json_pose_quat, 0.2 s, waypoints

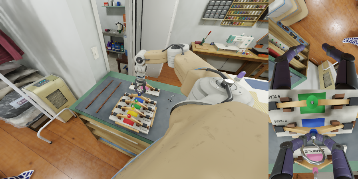R 390 -490 115, 0 0 -100, 97 25 0, 6, tips 0 -11 145, 0 11 146. L 375 249 228, -1 0 -100, 39 92 0, 41, tips 0 29 146, 0 -29 146. Base. Head -48 43. Camera 72 -63 650, 49 -55 -68, -75 -67 0
{"right": {"position": [0.390, -0.490, 0.115], "rotation": [0.000, -0.612, -0.790, -0.001], "gripper": 0.006, "thumb": [0.000, -0.011, 0.145], "index": [0.000, 0.011, 0.146]}, "left": {"position": [0.375, 0.249, 0.228], "rotation": [0.003, -0.201, -0.979, -0.001], "gripper": 0.041, "thumb": [0.000, 0.029, 0.146], "index": [0.000, -0.029, 0.146]}, "base": [0.000, 0.000, 0.000], "head": [-0.842, 0.749]}

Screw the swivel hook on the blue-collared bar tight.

{"right": {"rotation": [0.001, -0.779, -0.627, -0.001], "gripper": 0.000, "thumb": [0.000, 0.018, 0.126], "index": [0.000, -0.032, 0.113]}, "left": {"position": [0.375, 0.248, 0.228], "rotation": [0.003, -0.202, -0.979, 0.002]}}
